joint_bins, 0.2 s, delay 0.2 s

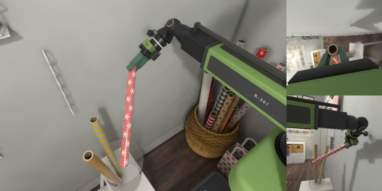R joints 2 104 53 -84 -11, 705 180 1149, 12 79 -60, 17 -62 -77, 32. Torso joints 803. Camera 107 512 1719, 56 -37 -74, -56 -83 -2

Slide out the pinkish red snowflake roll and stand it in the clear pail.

127 131 140 121 102 0 128
